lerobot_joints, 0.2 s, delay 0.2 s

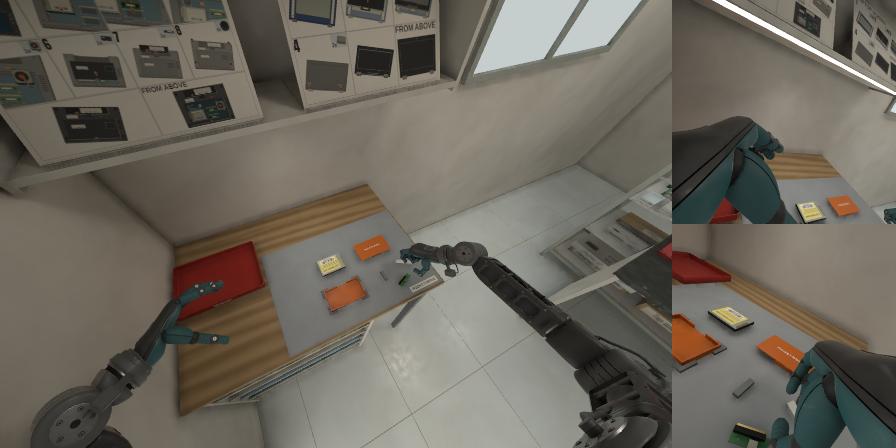R joints -14 50 3 92 82 -46 -26, 451 -433 76, -2 26 -96, 96 26 5, 18, tips 17 23 106, 17 70 108, 6 43 74, -10 40 66. L joints -1 4 10 129 58 -80 21, 458 136 340, 0 -84 -54, -99 8 -13, 96, tips 15 12 123, 21 -106 124, 4 -106 125, -13 -107 122. Torso joints 477. Base. Camera 227 -31 833, 55 -25 -80, -42 -91 0
{"right_j1.pos": -14.5, "right_j2.pos": 50.2, "right_j3.pos": 2.8, "right_j4.pos": 91.7, "right_j5.pos": 81.6, "right_j6.pos": -46.2, "right_j7.pos": -26.5, "right_grip.pos": 19, "right_thumb_x.pos": 17.2, "right_thumb_y.pos": 23.5, "right_thumb_z.pos": 106.3, "right_index_x.pos": 17.0, "right_index_y.pos": 70.4, "right_index_z.pos": 107.7, "right_middle_x.pos": 6.1, "right_middle_y.pos": 43.4, "right_middle_z.pos": 74.5, "right_ring_x.pos": -9.7, "right_ring_y.pos": 40.2, "right_ring_z.pos": 66.2, "left_j1.pos": -1.2, "left_j2.pos": 3.8, "left_j3.pos": 10.4, "left_j4.pos": 128.9, "left_j5.pos": 58.0, "left_j6.pos": -80.0, "left_j7.pos": 20.7, "left_grip.pos": 100, "left_thumb_x.pos": 15.0, "left_thumb_y.pos": 12.0, "left_thumb_z.pos": 123.1, "left_index_x.pos": 21.1, "left_index_y.pos": -105.6, "left_index_z.pos": 124.2, "left_middle_x.pos": 4.0, "left_middle_y.pos": -106.2, "left_middle_z.pos": 125.3, "left_ring_x.pos": -12.6, "left_ring_y.pos": -106.9, "left_ring_z.pos": 121.5, "t1.pos": 476.9, "forward.pos": 0.0, "left.pos": 0.0, "turn_left.pos": 0.0}

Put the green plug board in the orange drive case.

{"right_j1.pos": -11.0, "right_j2.pos": 48.7, "right_j3.pos": -0.5, "right_j4.pos": 86.5, "right_j5.pos": 82.7, "right_j6.pos": -46.8, "right_j7.pos": -36.2, "right_grip.pos": 20, "right_thumb_x.pos": 17.2, "right_thumb_y.pos": 23.4, "right_thumb_z.pos": 106.3, "right_index_x.pos": 16.8, "right_index_y.pos": 70.6, "right_index_z.pos": 107.0, "right_middle_x.pos": 6.9, "right_middle_y.pos": 43.5, "right_middle_z.pos": 74.2, "right_ring_x.pos": -9.7, "right_ring_y.pos": 40.9, "right_ring_z.pos": 66.3, "left_j1.pos": -1.1, "left_j2.pos": 3.9, "left_j3.pos": 10.5, "left_j4.pos": 128.8, "left_j5.pos": 58.1, "left_j6.pos": -80.0, "left_j7.pos": 20.7, "left_grip.pos": 100, "left_thumb_x.pos": 15.0, "left_thumb_y.pos": 11.9, "left_thumb_z.pos": 123.1, "left_index_x.pos": 21.1, "left_index_y.pos": -105.6, "left_index_z.pos": 124.3, "left_middle_x.pos": 4.0, "left_middle_y.pos": -106.2, "left_middle_z.pos": 125.3, "left_ring_x.pos": -12.6, "left_ring_y.pos": -106.9, "left_ring_z.pos": 121.5, "t1.pos": 476.9, "forward.pos": 0.0, "left.pos": 0.0, "turn_left.pos": 0.0}
